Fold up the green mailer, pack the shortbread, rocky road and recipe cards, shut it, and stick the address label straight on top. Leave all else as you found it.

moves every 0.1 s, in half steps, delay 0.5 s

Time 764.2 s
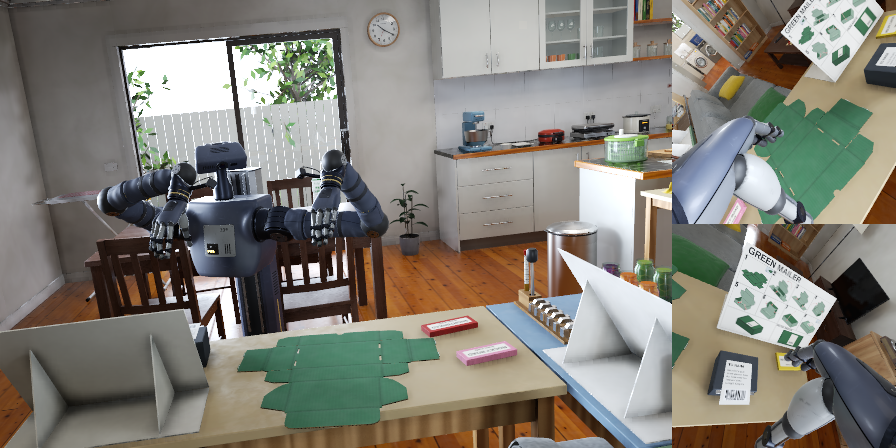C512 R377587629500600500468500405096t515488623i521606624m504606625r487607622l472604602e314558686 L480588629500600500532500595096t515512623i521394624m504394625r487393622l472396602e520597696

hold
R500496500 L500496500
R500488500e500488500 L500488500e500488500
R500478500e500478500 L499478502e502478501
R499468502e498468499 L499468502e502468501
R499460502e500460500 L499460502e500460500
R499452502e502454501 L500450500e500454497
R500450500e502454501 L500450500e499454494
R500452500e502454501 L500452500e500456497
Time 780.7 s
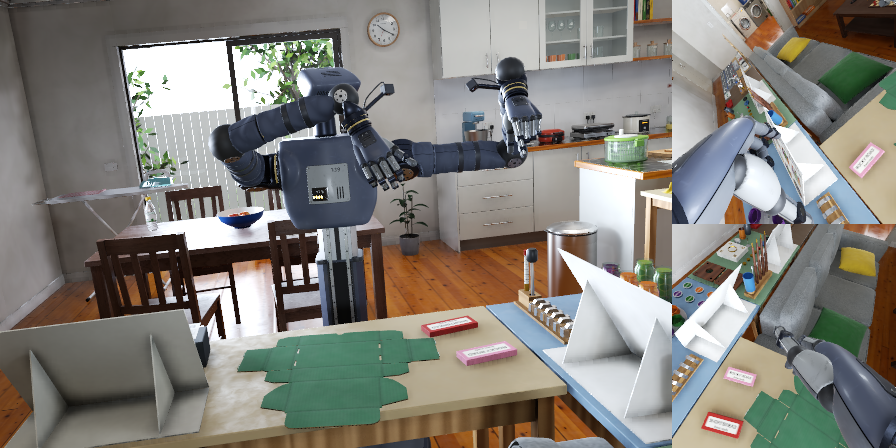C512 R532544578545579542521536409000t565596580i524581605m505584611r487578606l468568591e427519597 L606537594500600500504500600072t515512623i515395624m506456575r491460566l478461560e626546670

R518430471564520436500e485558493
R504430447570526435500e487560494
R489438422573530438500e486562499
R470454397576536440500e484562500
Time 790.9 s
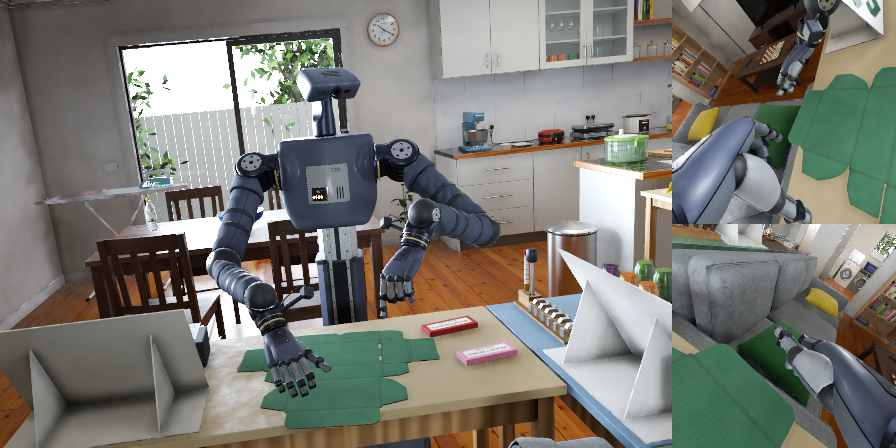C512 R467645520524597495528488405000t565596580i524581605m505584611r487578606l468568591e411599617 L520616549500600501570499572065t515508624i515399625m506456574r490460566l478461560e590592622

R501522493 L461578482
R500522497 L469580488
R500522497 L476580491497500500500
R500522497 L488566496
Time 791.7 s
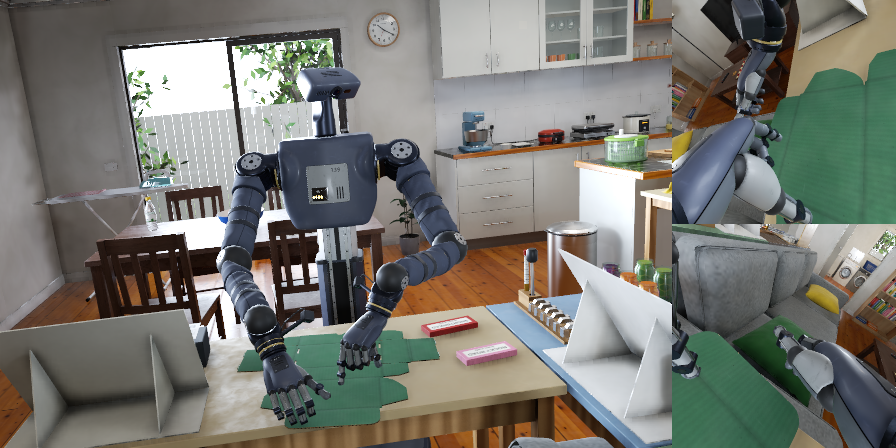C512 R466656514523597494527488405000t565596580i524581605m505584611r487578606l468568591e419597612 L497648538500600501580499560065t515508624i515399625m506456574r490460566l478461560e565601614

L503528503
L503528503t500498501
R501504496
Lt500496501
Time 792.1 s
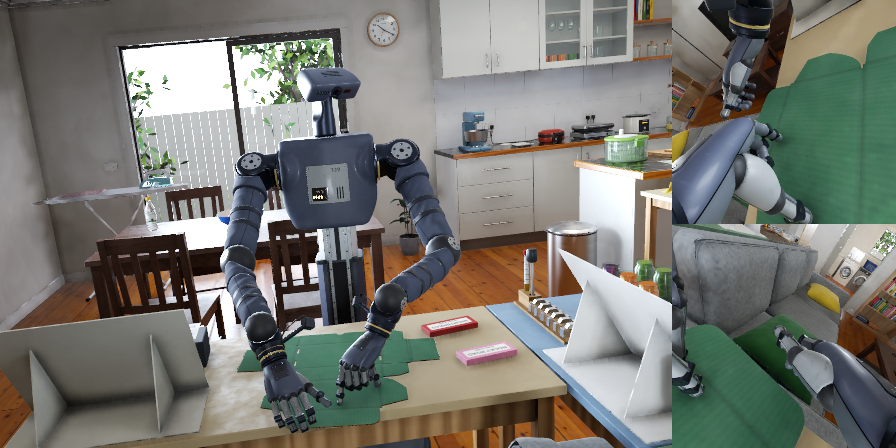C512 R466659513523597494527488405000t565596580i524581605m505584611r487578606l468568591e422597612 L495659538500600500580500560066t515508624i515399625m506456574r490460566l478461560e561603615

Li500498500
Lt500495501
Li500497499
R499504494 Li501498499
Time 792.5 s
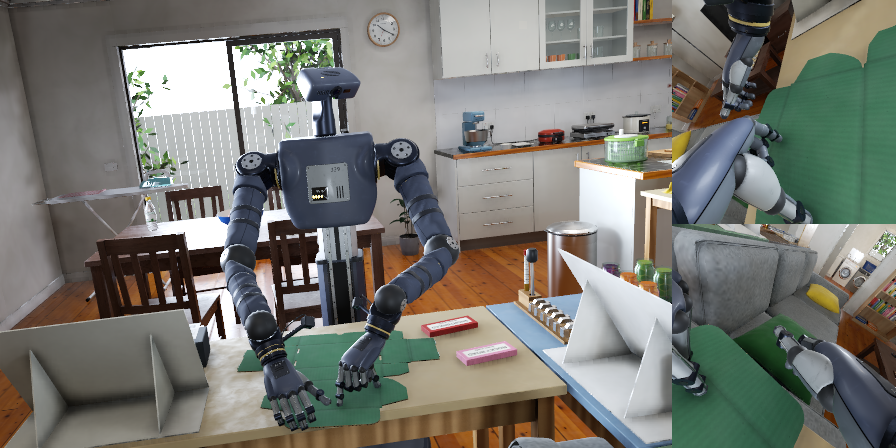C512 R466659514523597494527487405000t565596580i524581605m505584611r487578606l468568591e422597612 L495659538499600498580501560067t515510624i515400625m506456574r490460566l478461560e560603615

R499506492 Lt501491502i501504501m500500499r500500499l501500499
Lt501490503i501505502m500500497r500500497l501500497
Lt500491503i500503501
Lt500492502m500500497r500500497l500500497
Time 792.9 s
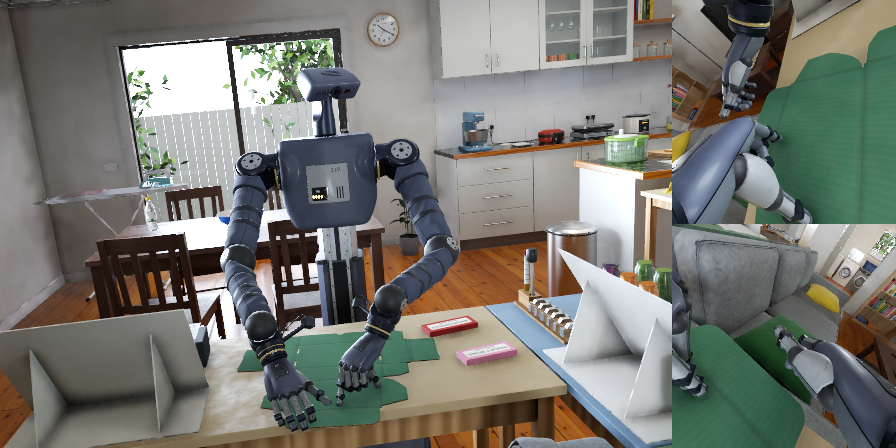C512 R466659514523597494527487405000t565596580i524581605m505584611r487578606l468568591e422597612 L495659538500600499580501560067t514510624i515400626m506456574r490460566l478461560e560604615

Lt500491502i500504501m500500497r500500497
R500508497 Lt501487503i501509502m500500497l500499498
R497524500 Lm500500497r500500497l501499498
R496540502 Lt501488503i501507502m500500497l501499498
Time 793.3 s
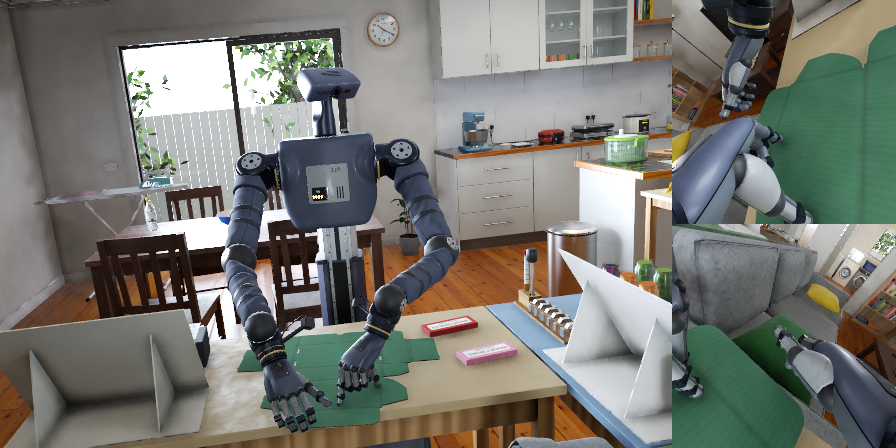C512 R466659513523597494527487405000t565596580i524581605m505584611r487578606l468568591e422596611 L495659537499600498580501560066t515510624i515401626m506456572r490460564l479461557e560604615

R497544503 Lt500489502i500506501m500500497r500499497l500499498
R499538504 Lm500500497
R498528509 Lt500486503i500509502l500499498
R500516516 Lt501487503i501506501m500499498r499499499
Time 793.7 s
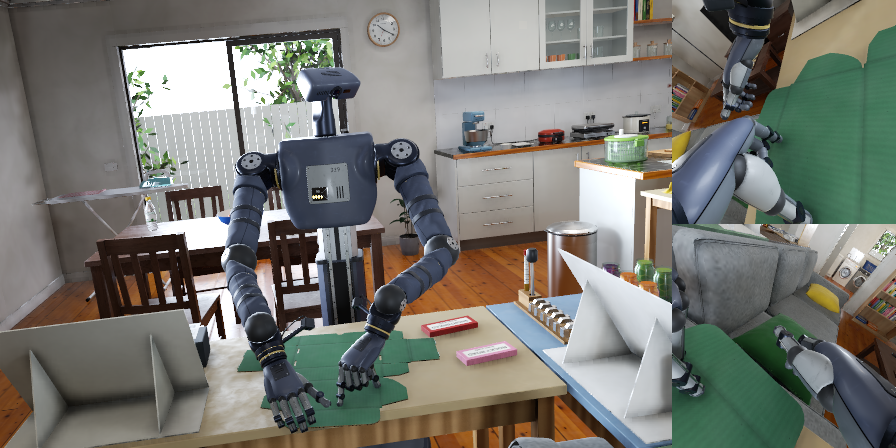C512 R466661514523597494527488405000t565596580i524581605m505584611r487578606l468568591e423596611 L495659538500600498580501560066t515510624i515401626m506456568r490460561l479460555e560604615

R501508521 Lt501489503i501504501l500499499
R500504523 Li501503501r499498499
R500494513498500499500 Lt500491502m500500501r500499500l500500501
R502486504497500497500 Lt500488503i500505501
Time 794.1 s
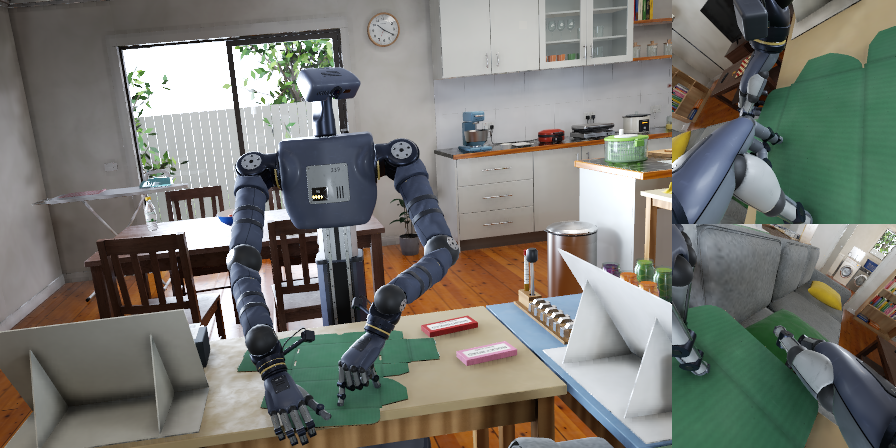C512 R465669516523597494527488405000t565596580i524581605m505584611r487578606l468568591e426598612 L495659537500600499580501560066t514510623i514403626m506456565r490459558l479459552e560603615

R502480501494498498500i500498500 Lt500487503i500507502
R502476504493498497500i500497500 Lm500500499r500500499l500500499
R502470510490500497500e467512522 Lr500499499
R502466517488500496500i500496499 Lt500488502i500506501
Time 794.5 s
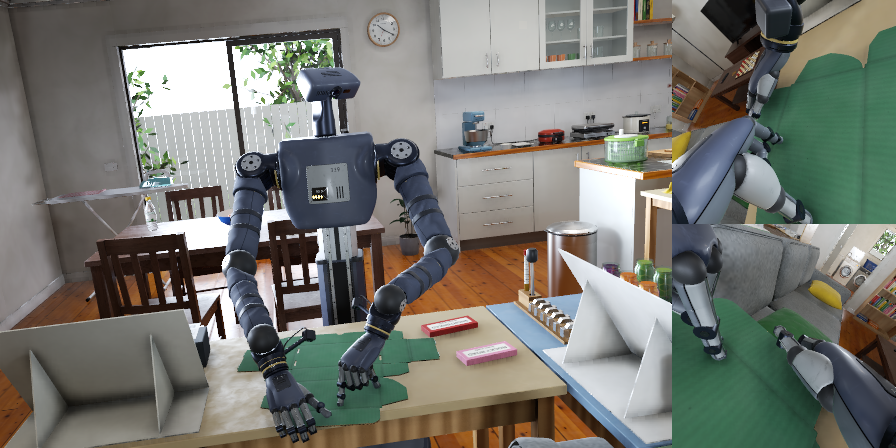C512 R465669520523597493527487405000t565596580i523582605m505584611r487578606l468568591e421602616 L495659537499600498580502560066t515510624i515403626m506455564r490458557l478458552e560604615

R504466524488498496500 Lm500500499
R502472522488498496500i500496499 Lr500500499
R501484496496500499500i500495498 Lt500488503i500504501
R499488469504500501500 Lt501490503i501502501m500500501r500501500
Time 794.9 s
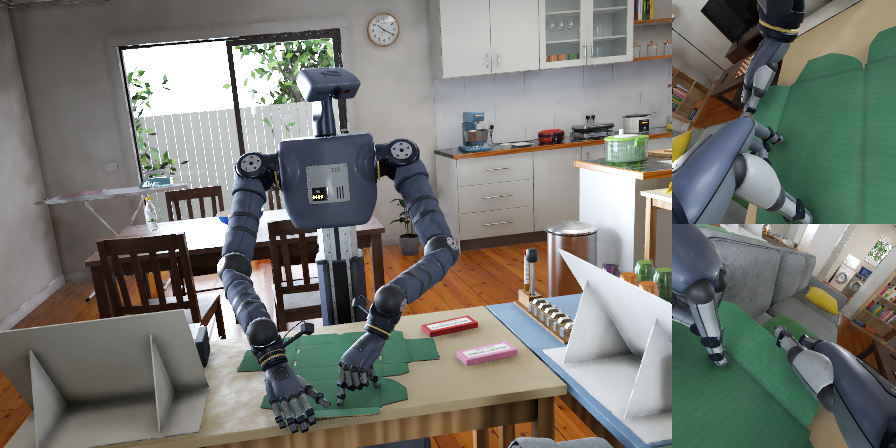C512 R465664521525596489527483405000t565596580i523583606m505584611r487578606l468568591e417604619 L495659537499600499580501560065t515510624i515403626m506455564r490458557l478458552e560604615

R497472459 Lt501492502i501501500m500500502r500501502l501500501
R490454471502498501500 Lm500500503l501501502
R474446500502496507500i501500499 Lt500489502i500505501
R461444523502496510500i500502501 L505530504t500490502i500505501m500501500
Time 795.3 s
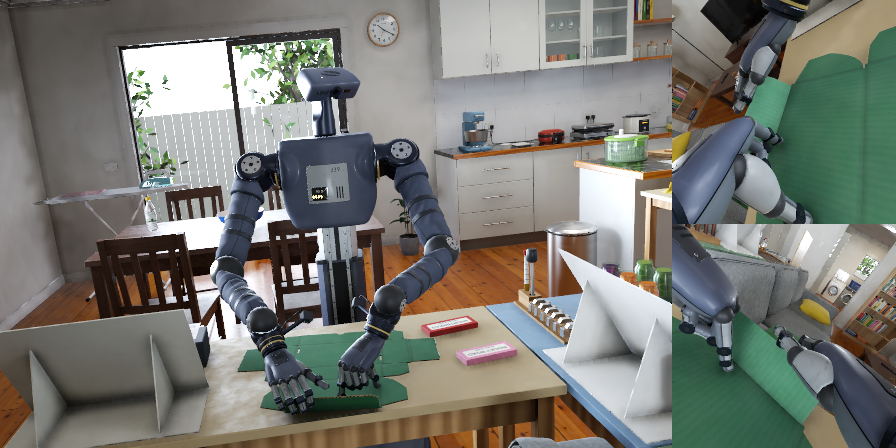C512 R466658525527595482527475407000t565596580i523582606m505584611r487578606l468568591e410607626 L495659537499600498580501560066t514511623i515404626m506455563r490457556l478458551e560603615

R457444532505496509500 Lt500492502i500503501
R461450530507496508500i500502501 Lt500494502i500502501m500500501r500500501l500500501
R477474515 Lt500495501i500501500m500500503r500501502l500500502
R495496503502498501500 Li501500500m500500504r500501503l500501502
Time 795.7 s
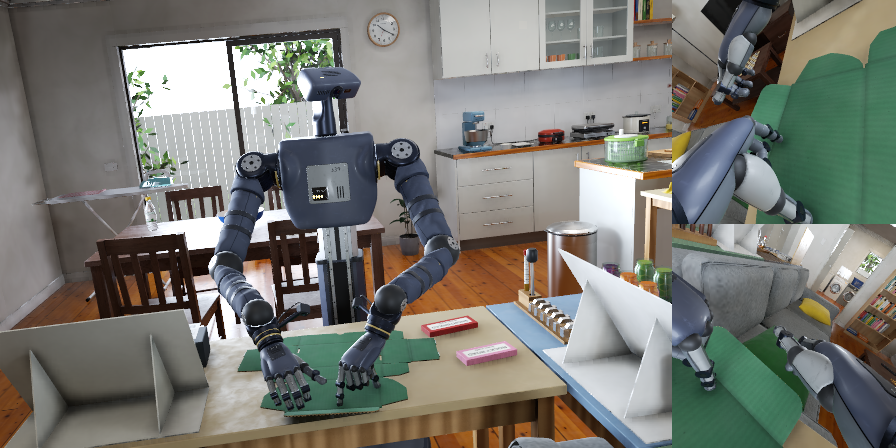C512 R464650520525596485528478407000t565596580i523578604m505584611r487578606l468568591e411603620 L495659537499600499580501560066t515509624i515401626m506455565r490458558l479459553e560603615

Lt501492502i501503501m500500502
Lr499500500l501500500
R499504494 Li500501500m500500499
R499504494 Lt500493502r500500499
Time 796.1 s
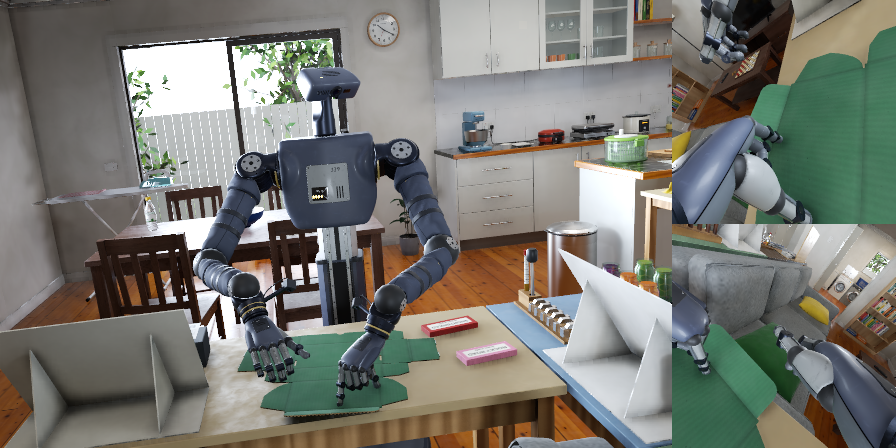C512 R455638527519597487532482407000t565596580i523580605m505584611r487578606l468568591e399601624 L495659538500600499580501560065t514509624i515402626m506456566r490458559l478459553e560603615

R499504494 Lt500492502
R501504493 Li500502500
Lt501488503i501504501
Lt501483503i501509501m500500498r500499498l500499499
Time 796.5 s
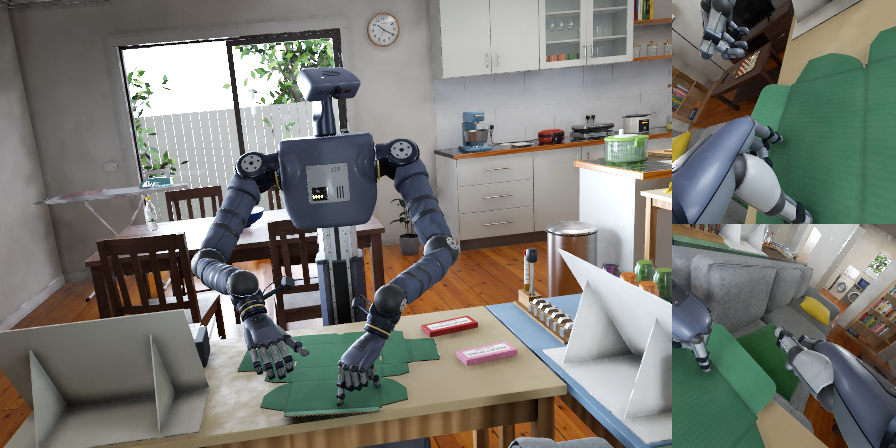C512 R455638527519597488532482407000t565596580i523580605m505584611r487578606l468568591e398601624 L495659537499600498580501560066t515510624i515402626m506456569r490459561l479460555e560603615

Lt501485503i501507501m500500497l500499498
Lt501487503i501506501r500499497
Rt503497502i500501503m500499500 Lm500499497l500499498
Rt511476516i498507512m500488496r500494498l500499500 Li500505501r500499498
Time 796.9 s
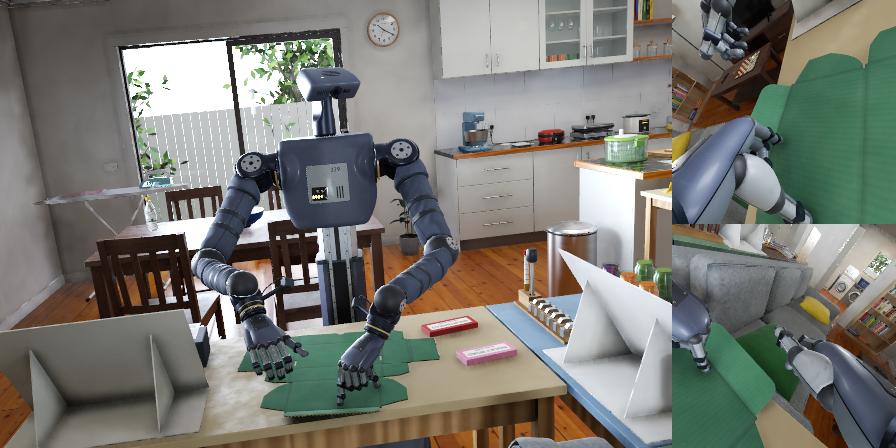C512 R455638527519597488532482407000t565596580i523580605m505584611r487578606l468568591e398600624 L495659537499600498580501560065t514510624i515404626m506456568r490459560l479460555e560603615

Rt504444535i495516519m500473489r501480491l501491497
Rt475418542i494520515m501467475r502467476l506478489 Ll500500499
Rt447418528i494515505m501474469r503470466l508474476
Rt452445511m501486478r502483471l512483476
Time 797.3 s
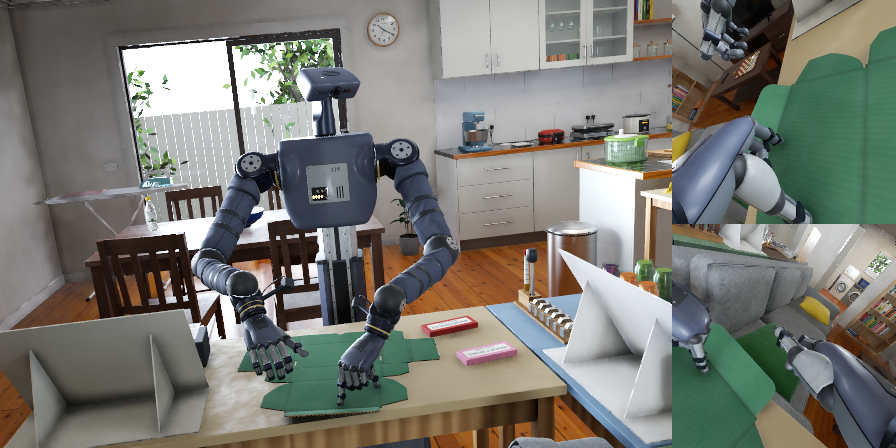C512 R455638527519597488532482407000t565596580i523580605m505584611r487578606l468568591e398600624 L495659537499600498580502560065t515510624i515405627m506456565r490458558l478459553e560603615

Rt469472498i498502499m501495490l507493482
Rt488489497m500498496l502498493
Rt493495499r500500498l501499497
Rm500500498l501500498
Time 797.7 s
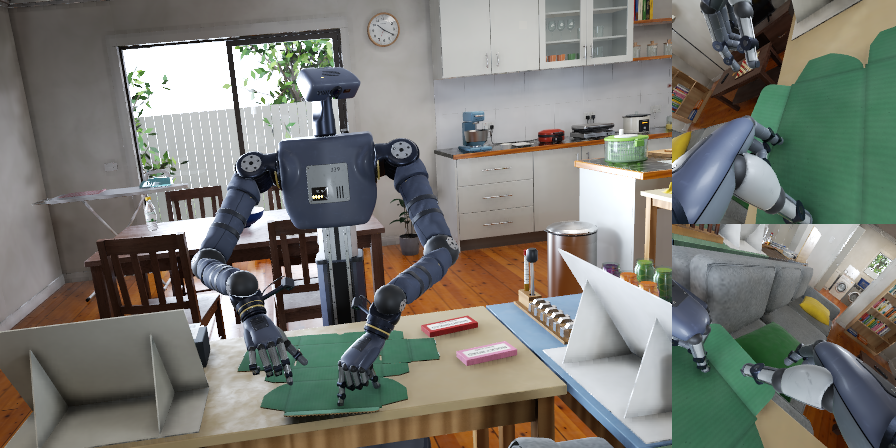C512 R455638527519597488532482407033t560530621i518602625m505552592r488551589l468550583e398600624 L495659537499600498580502560065t514510624i515404627m506455563r490457556l478458551e560603615

R497506500502498501500t497513501i500492501 Lt501488503i501504501
R492510509502492504500i500488501
R486512517501488506500t500514501i500489500 Lt501487503i501505501
R483514517499486507500i500494498
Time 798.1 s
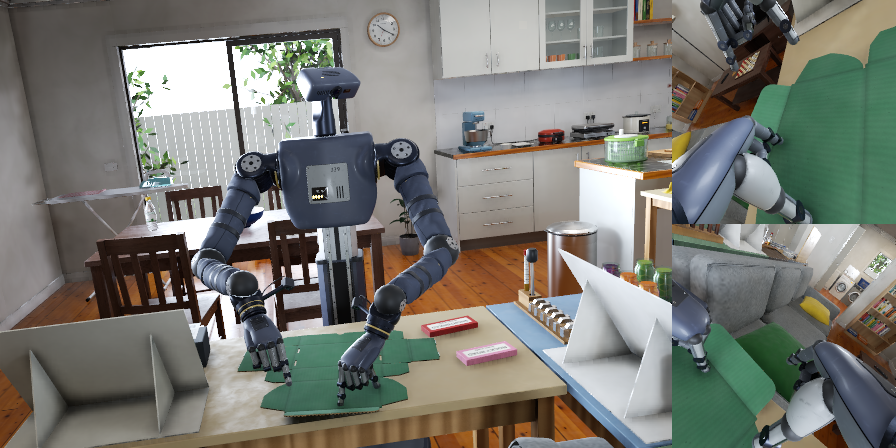C512 R455638527519597488532482407071t518488623i515604624m506544575r490540567l479539562e398600624 L495659537499600498580502560065t514510624i515404627m506455563r490457556l478458551e560603615

R485514519501486506500t500502497i500492488
R485514519501486506500t501506493i501488482 Lt500488503i500505501
R485514519501486506500t501511485
R485514519501486506500t500510484
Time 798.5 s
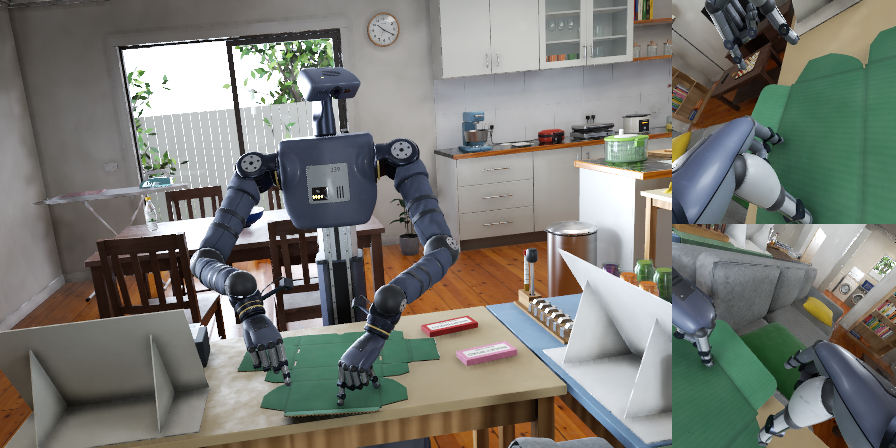C512 R454639529517598489536483408053t515500626i515593627m506544574r490540566l479539560e397600624 L495659537499600498580502560065t515509624i515404627m506455563r490457556l478458551e560603615

R485514519501486508500t499507496i500497498l500500499
R485516519501486508500t499498500i499500500
R488518518501486506500t499500500i500498500
R488522518501488506500t500505497i501495499m500500498r500500498l500500498
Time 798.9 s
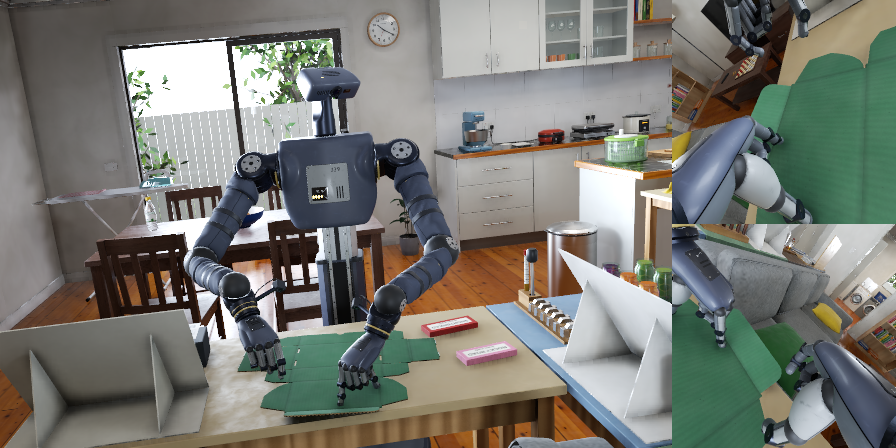C512 R450641535513599490548485414035t516511618i516578609m506544574r490540566l479539560e391599628 L495659537499600498580502560065t514509624i515404626m506455563r490457556l478458551e560603615

R490526515502490504500t501509497i501492498m500500497r500500497l501500497
R492528509500494503500t501500497i500503500m500500501r500500501l500500501
R495528506500496503500i499506501r500500502
R497528503l500500502
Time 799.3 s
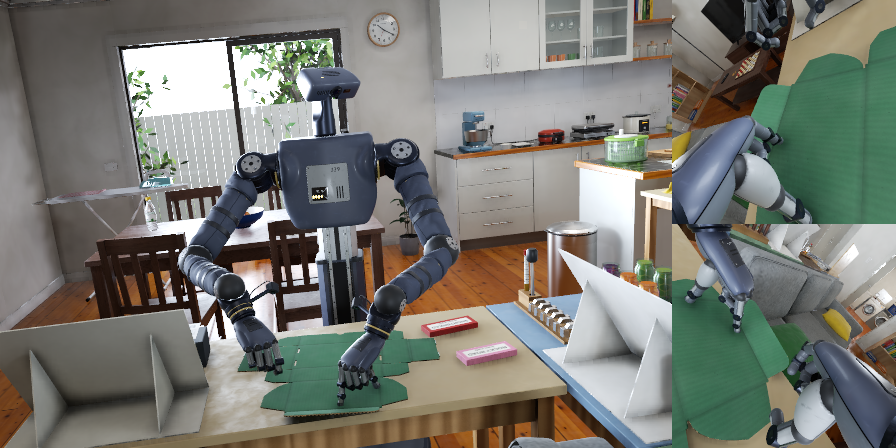C512 R446644539509599491557487419030t515515612i516577607m506544574r490540566l479539559e388599630 L495659537499600498580502560065t514509624i515404626m506455563r490457556l478458551e560603615

R500526500
R502526501
R502526501
R500526500
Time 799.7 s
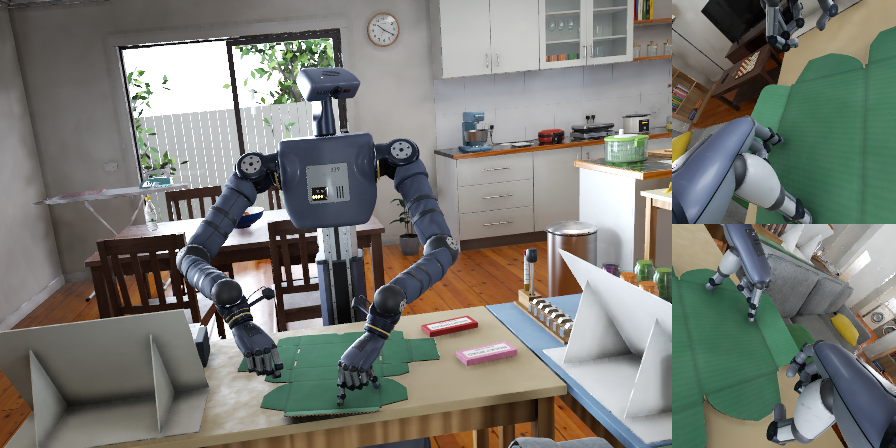C512 R444649543506599491562489423027t516518607i516576607m506544574r490540566l478539559e385599633 L495659537499600498580502560065t514509624i515404626m506455563r490457556l478458551e560603615

R501522498
hold
hold
hold
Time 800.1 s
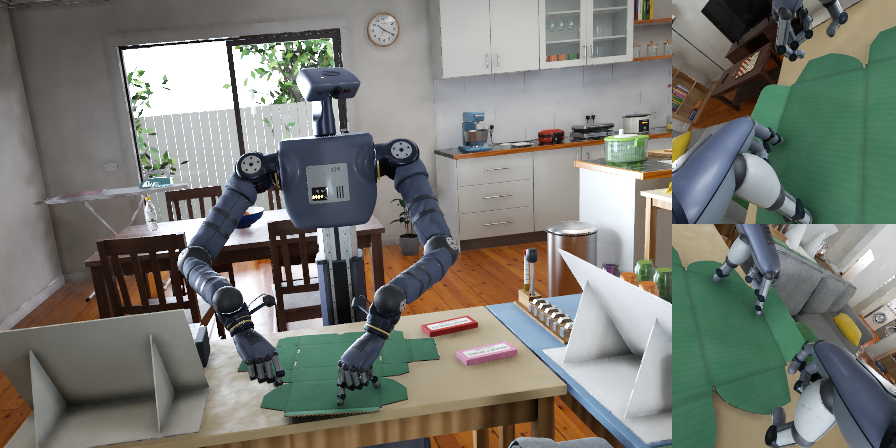C512 R444655544506599492563490423029t516517607i516578607m506544575r490540566l478539560e386601634 L495659537499600498580502560065t514509624i515404626m506455563r490457556l478458551e560603615

hold
hold
R500504497
hold
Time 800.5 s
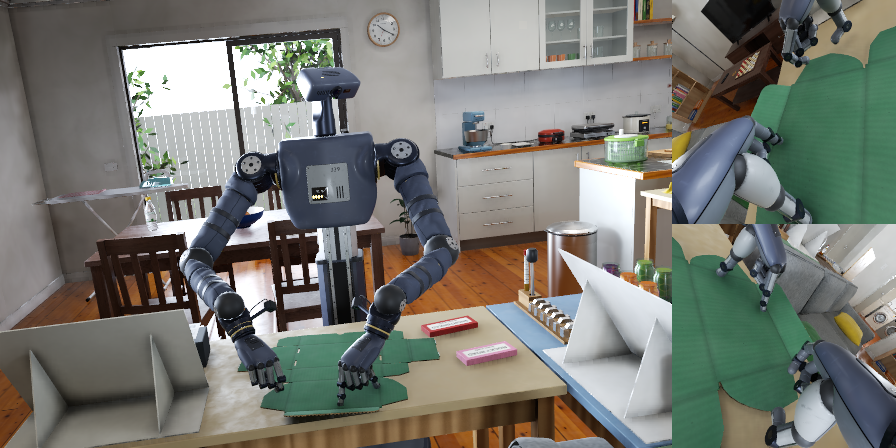C512 R444657545506599492563489423029t516517607i516578607m506544575r490540566l478539560e387601634 L495659537499600498580502560065t514509624i515404626m506455563r490457556l478458551e560603615

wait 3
R501502496e511514509
Re523528516
Re527532517
Re529528515
hold
Re509508505
hold
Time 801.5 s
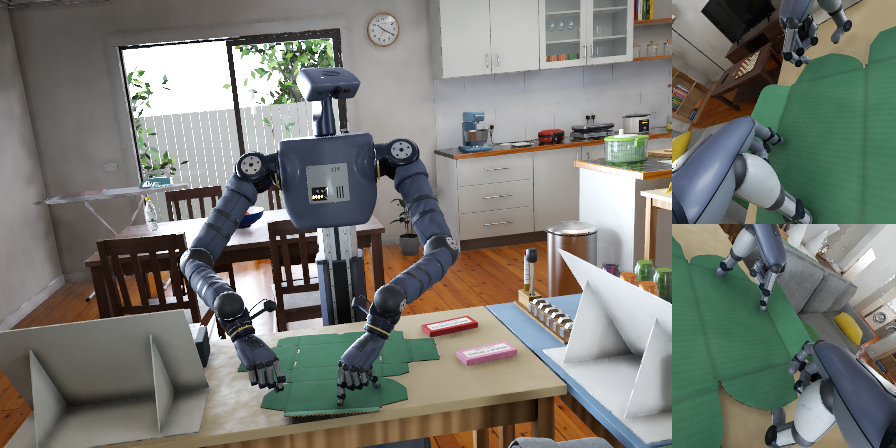C512 R444657545506599492563490423029t516517607i516578607m506544575r490540566l478539560e388602635 L495659537499600498580502560065t514509624i515404626m506455563r490457556l478458551e560603615

hold
R501506496
R498518496
R498528496
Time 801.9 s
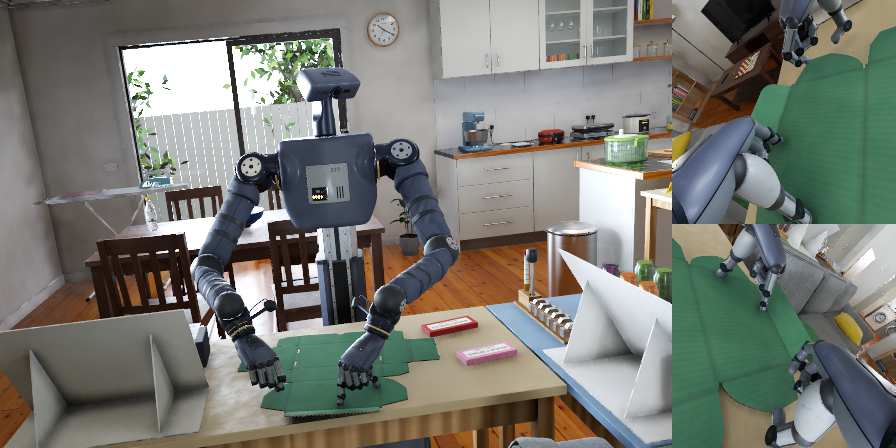C512 R444657545506599492563489423029t516517607i516578607m506544575r490540566l478539560e393608638 L495659537499600498580502560065t514509624i515404626m506455563r490457556l478458551e560604615

R498528496
R501522496
R506514492
R512506489
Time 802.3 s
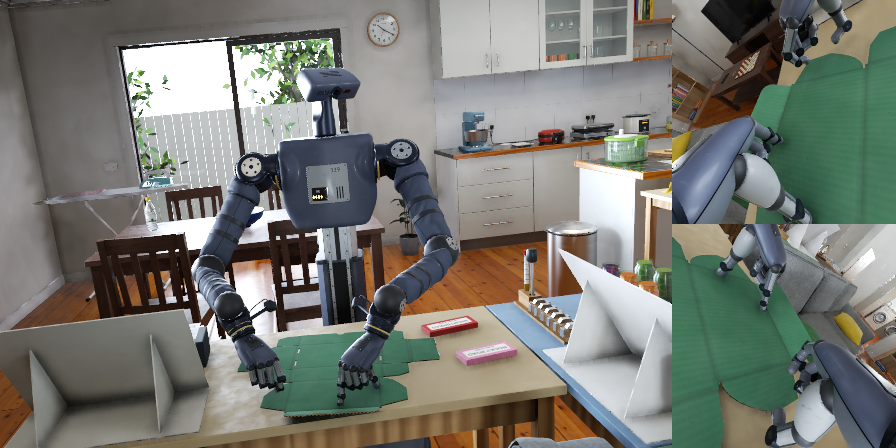C512 R444658545506599492563489423029t516517607i516578607m506544575r490540566l478539560e394609638 L495659537499600498580502560065t514509624i515404626m506455563r490457556l478458551e560604615

R513506487
R514504486498500499500
R513502490489498488500
R511498493478498480500
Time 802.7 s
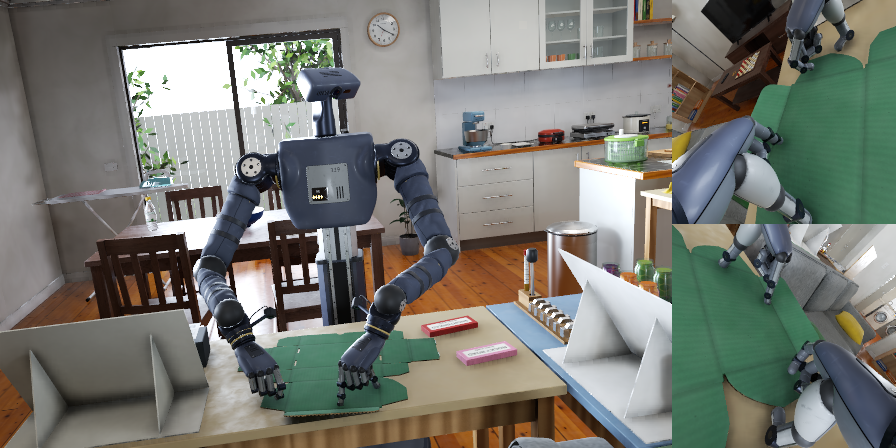C512 R444662545506599492563490423029t516517607i516578607m506544575r490540566l478539560e395609638 L495659537499600498580502560065t514509624i515404626m506455563r490457556l478458551e560604615

R508496496475500477500
R508496496473502476500t503503499
R508496496473502476500
R508496496473500476500t504504499
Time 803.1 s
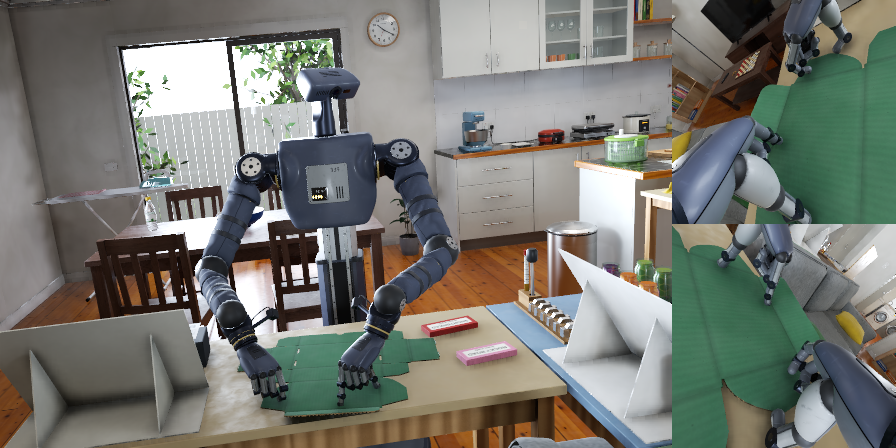C512 R445662543506599491563490423031t515515607i516578607m506544575r490540566l478539560e396609637 L495659538500600498580501560065t514509624i514404626m506455563r490457556l478458551e560604615

R508496496473500476500
R510496498475502477500
R515492494487502487500t504505498
R523484490500500497500t505504498
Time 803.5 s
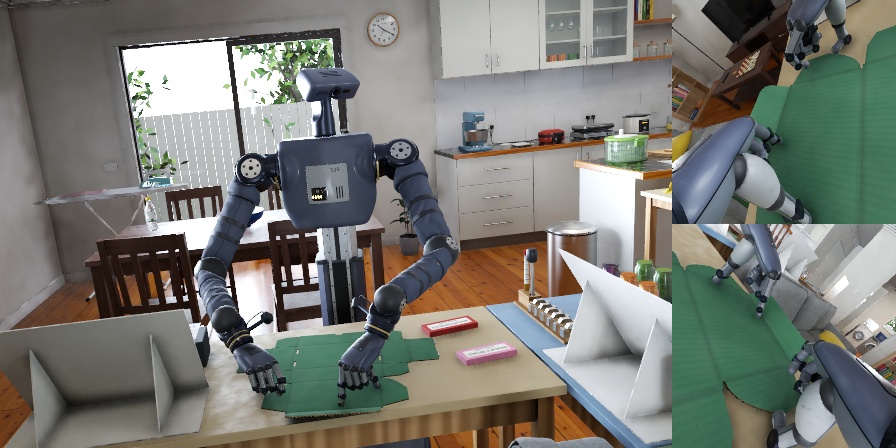C512 R446660543523593472559464428032t514514607i516578607m506544575r490540566l478539560e393612646 L495659537500600498580501560065t514509624i513404626m506455563r490457556l478458551e560604615

R530476488506500502500t505504498
R533474491507500503500t506503499
R536478493507500503500t506502499e491484480
R532484495509500505500t505500500
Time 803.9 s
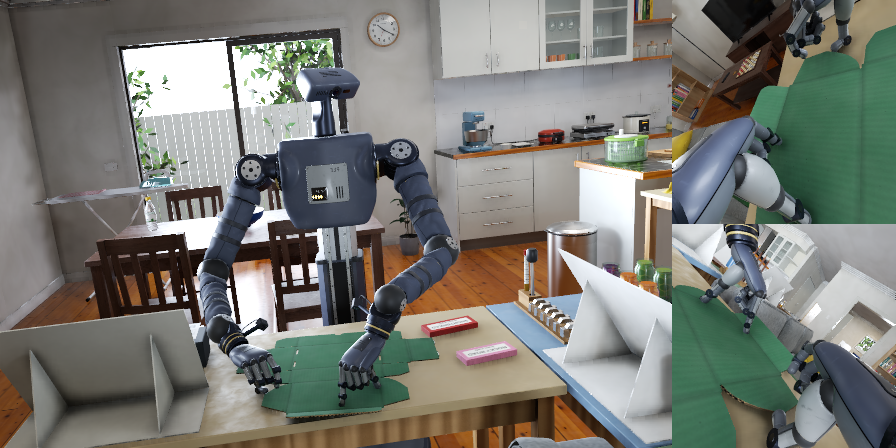C512 R446657543534584457553445436031t514515607i516578607m506544575r490540566l478539560e395615651 L495659537500600498579501561065t513509624i512404626m506455563r490457556l478458551e560604615

R505492504512502507500t504499500
R475490516514502511500t502498501
R462466528511500509500t498497501
R470446535t496497501
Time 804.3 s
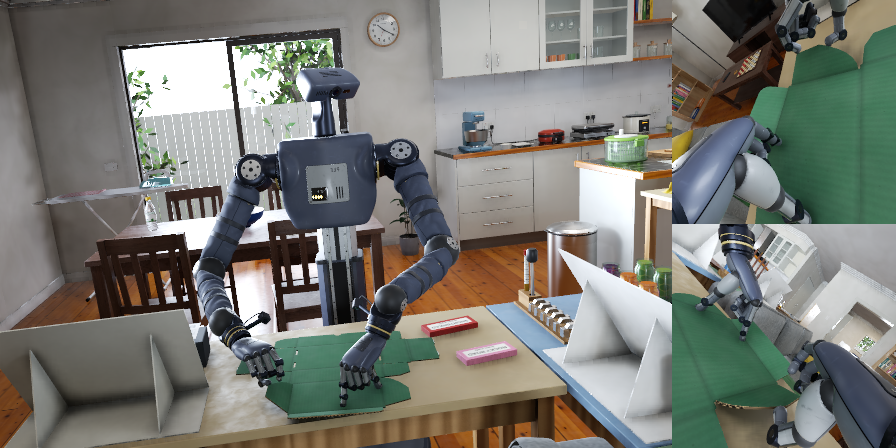C512 R449651542532586460555449434027t516519606i516578607m506544575r490540566l478539560e391611647 L495659537500600498579502561065t513510624i512404626m506455563r490457556l478458551e560603615

R485464522 L501528508
hold
R501502496
R501502496
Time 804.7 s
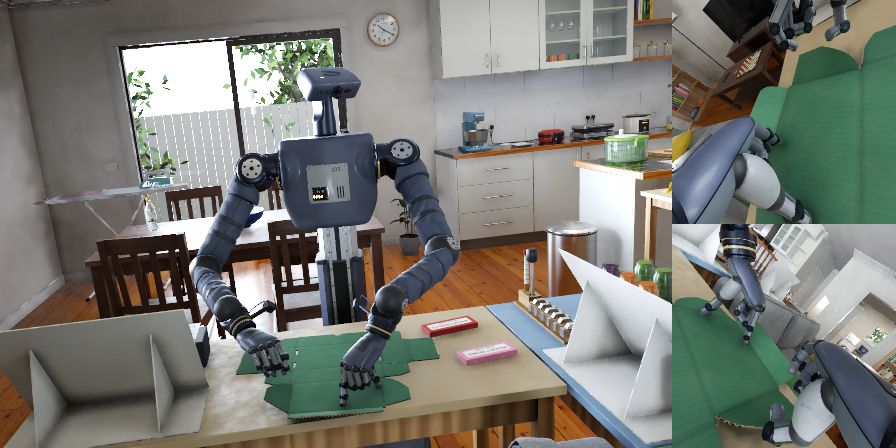C512 R449648544527590467557457430027t520519606i516578607m506544575r490540566l478539560e388610647 L496659537499600498579502561065t514510624i512404626m506455563r490457556l478458551e560603615

R503502500 L501526508t502484503i503508502m500500501l501500501
R516500513503502503500 L502510507t502474503i503519502r500500501l501501501
R528498525505504504500 L502490507t502462502i504531501
R535496533507506503500 L502474504t503467500
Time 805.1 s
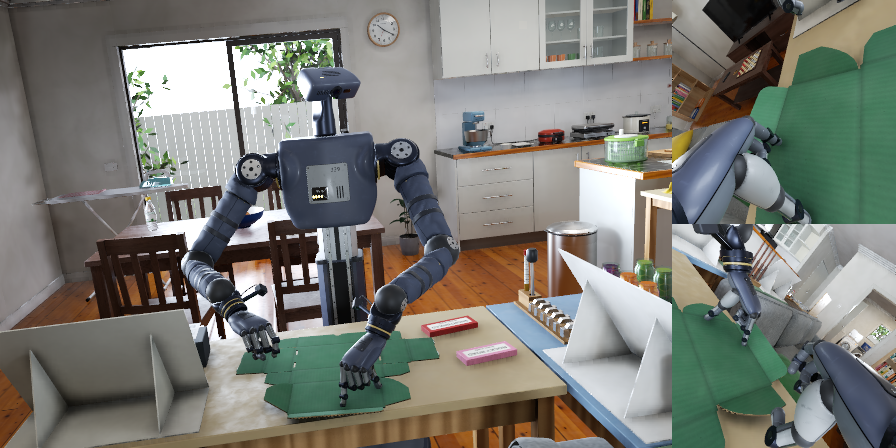C512 R445641550526591468558459429030t516516607i516578607m506544575r490540566l478539560e383607651 L495659537500600498579502561065t513510624i512404626m506455563r490457556l478458551e560603615

R535494536507506503500 L504464501502498501500t502480498i503517498m500500499r499500499l500499499
R534494538505506504500 L514464496500484500500t501490497i501508497
R534496538505506504500 L525476492499472502500t499526498i499470498m500501510r500503509l500502508
R535496536506504505500 L530482488499466502500t499523494i498475496
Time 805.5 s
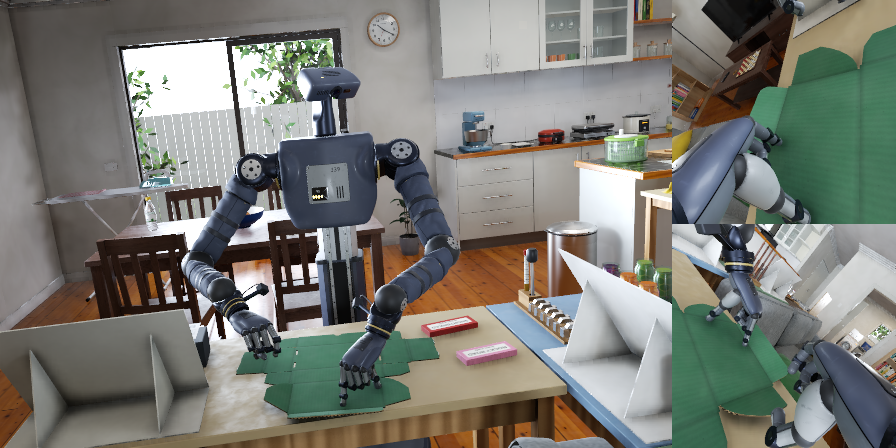C512 R447640552524592469558461428030t516516607i516578607m506544575r490540566l478539560e384609653 L495658537500600499580501560048t514497626i514413628m506455564r490457557l478459552e561603615

R535496536506504505500 L531484487497464500500t500512486i499489483l501502507
R524496524505504504500 L520490491497474500500t500496483i500506482m500500503
Lt501491494i501506497m500500501r500499500l501500500
Lt500488496i502511497m500500497r500500498l500500498
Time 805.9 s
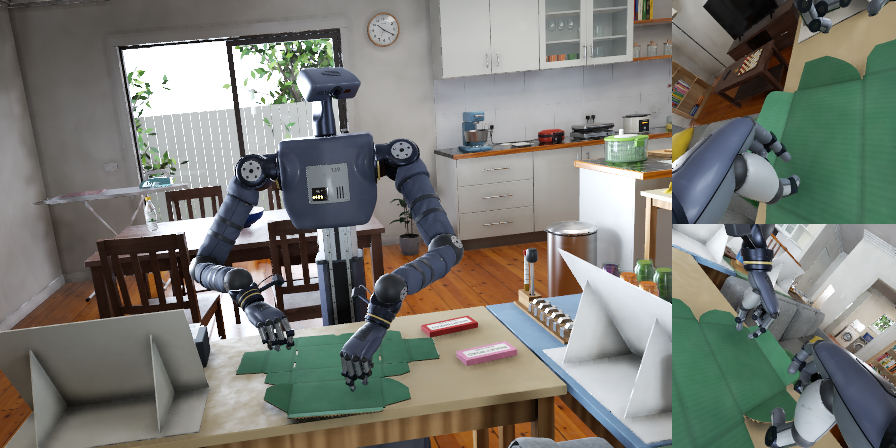C512 R454639559521594472555465424030t516516607i516578607m506544575r490540566l478539560e388612657 L497652537500600500577500564008t516469625i517438626m506455563r490457556l478458551e563602615

Lt499501500i500501499m499500500r500499500l500499500
R500500500 L500500500500500500500t499497497i500506494m500500498r500500499l500500499
R503498503 L503498500500498500500t500506498i499494497m500500502r500500501l500500501
R512496514502502501500 L509494495500488500500t501504497
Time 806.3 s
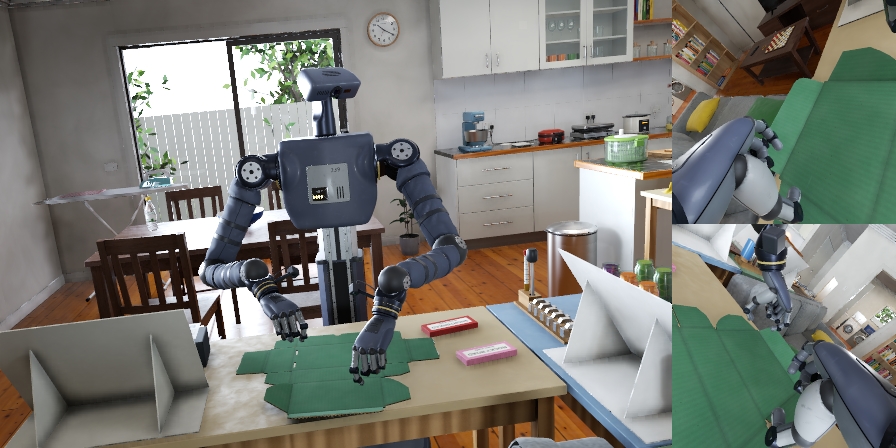C512 R461638566517595475554470421030t516516607i516578607m506544575r490540566l478539560e393616660 L503648535499600498559502581032t516485612i515421612m506456574r490460566l479461560e566604618

R523496529504504501500 L517492488500476500500
R531496535506504502500 L524488486499468502500t500502499
R535496536506504505500 L527484486497464500500
R535494536506506505500 L528482484497464500500
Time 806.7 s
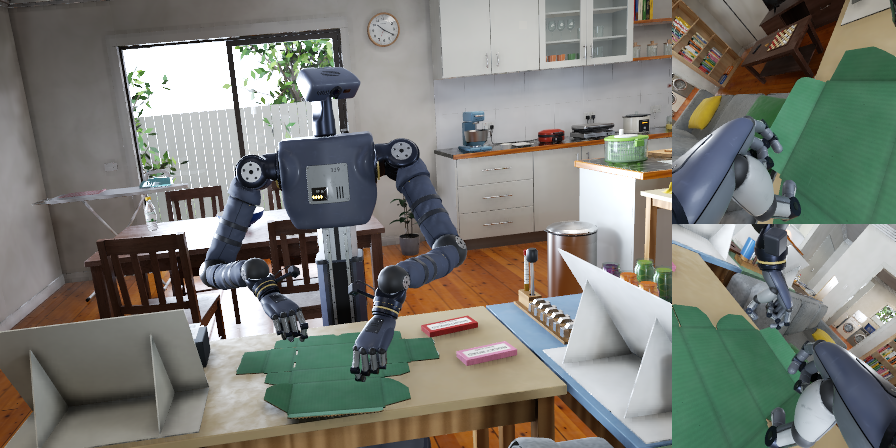C512 R461638566517595476554470421030t516516607i516578607m506544575r490540566l478539560e393616660 L503648535499600498558502581022t515479609i516427609m506456572r490460565l479461559e566604618

R535494536506506505500 L528484484497464500500
R535494536506506505500 L528484484497464500500
R534494535506506505500 L527486483498464499500
R534494535506504505500 L528484481498464499500
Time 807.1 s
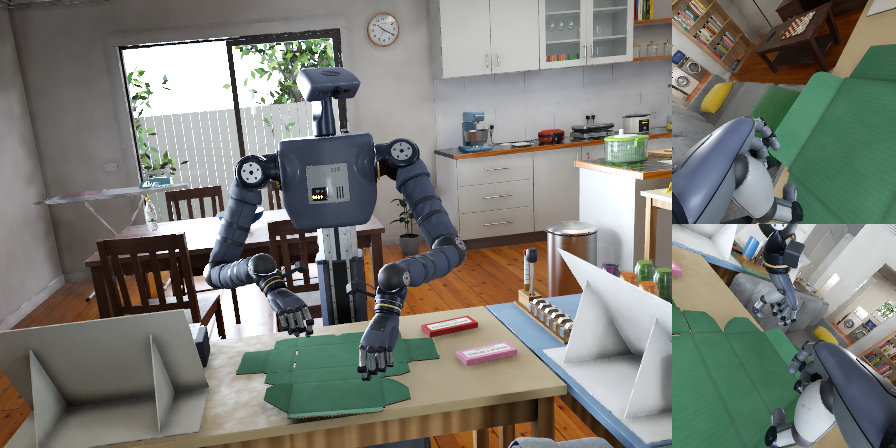C512 R466637572515596478552474419030t516516607i516578607m506544575r490540566l478539560e399619662 L507646532499600497542503591029t516484607i516422608m506456574r490460566l479461559e565605620

R535494536506504502500 L526484480497464500500
R535496536506506502500 L526484480497464500500
R534494535506506505500 L525484482497466500500
R521496522 L517490488498478499500
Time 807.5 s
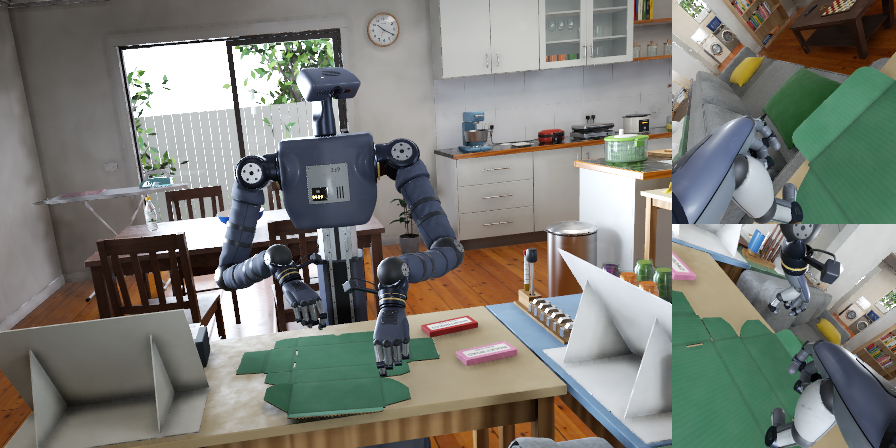C512 R473636579511598482549479416030t516516607i516578607m506544575r490540566l478539560e405622664 L513643529500600495518505598029t516484607i516422608m506456574r490460566l479461559e564606620

L505496497500492500500
R500500500
R500500500
hold
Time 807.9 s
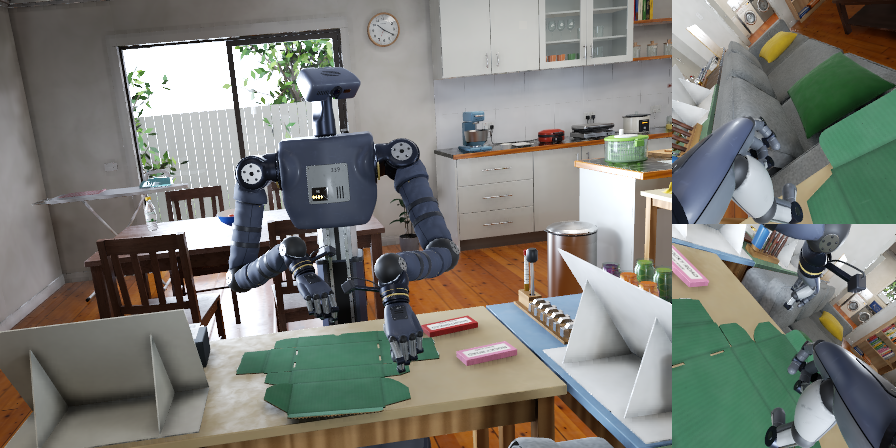C512 R481635588507599486546484412030t516516607i516578607m506544575r490540566l478539560e415625667 L519639524501600494487506599029t516484607i516422608m506456574r490460566l479461559e559606618

hold
R502500501
R502498504
hold
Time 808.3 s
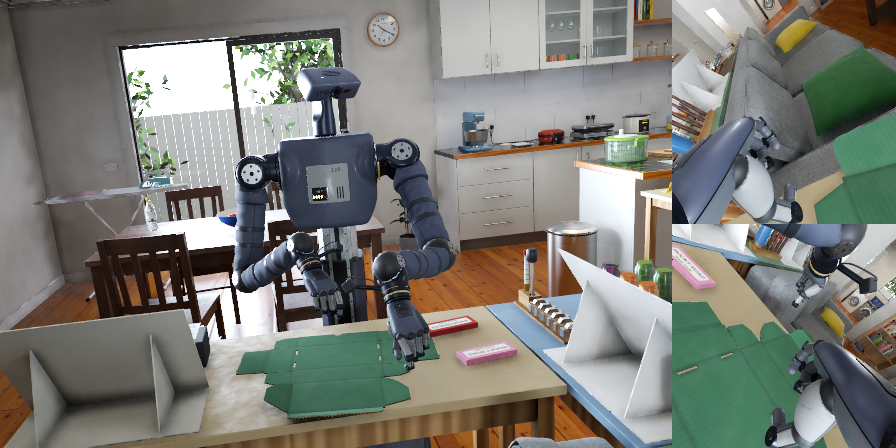C512 R483634590506599487545486412030t516516607i516578607m506544575r490540566l478539560e416625667 L521638523501600493480507598029t516484607i516422608m506456574r490460566l479461559e558606618

hold
hold
Rt505503502i500504502m500500501
Rt529518504i500521507m499503520r500499508l500500502
Rt548538496i503541505m498531546r498512538l499502519
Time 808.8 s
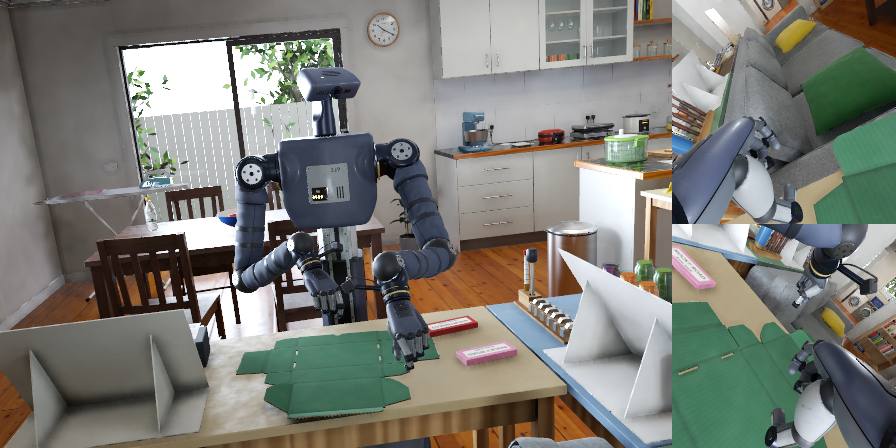C512 R483634590506599487545486412030t516516607i516578607m506544575r490540566l478539560e416625667 L521638523501600493481507598029t516484607i516422608m506456574r490460566l479461559e558606618

Rt547556481i508554491m498584541r493556553l492526542
Rt522563468i508539486m499601508r493599524l482570532
Rt494554468i508522485r495590493l483577507
Rt486531480m501528483r500541485l489552487
Rt490510494i503502498m501508493r500509493 L500500500
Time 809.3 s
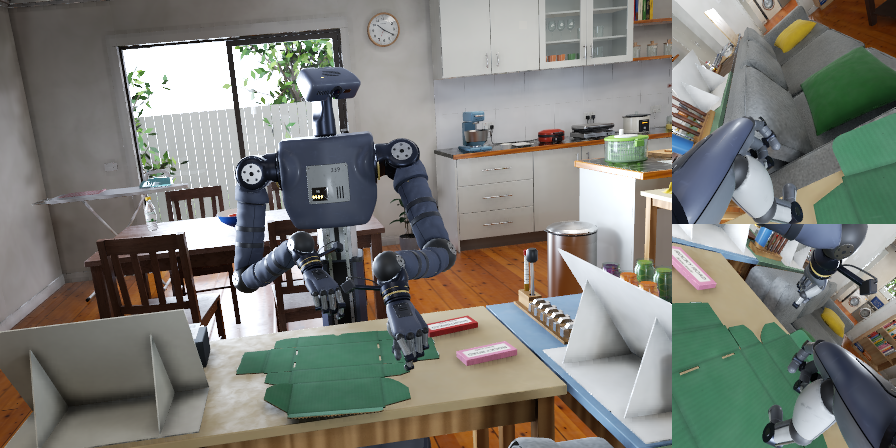C512 R483634590506599487545486412028t534525611i516592613m505544587r490539572l478539561e416625667 L521638523501600493481507598029t516484607i516422608m506456574r490460566l479461559e558606618

Rt496496508i502493507m500476514r501490507l499504496
Rt491488515i502480517m500418513r503442515l502477512
Rt482483518i502475519m501395474r506404486l512433506
Rt474482512m501425444r506418451l517422474 L500500500
